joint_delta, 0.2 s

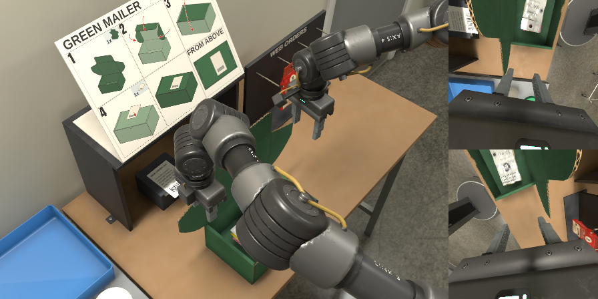R joints 123 -3 -126 71 -69 43 -98, 587 -69 286, -2 -5 -100, 98 -20 -1, 60. L joints 122 20 -130 69 -73 41 -144, 624 276 287, -2 -7 -100, -99 16 0, 40. Torso joints 704. Base. Camera 213 707 1190, 41 -50 -76, -77 -63 0

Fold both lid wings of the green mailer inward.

R469480437376554561382480 L460425438341502575463500 B500500500
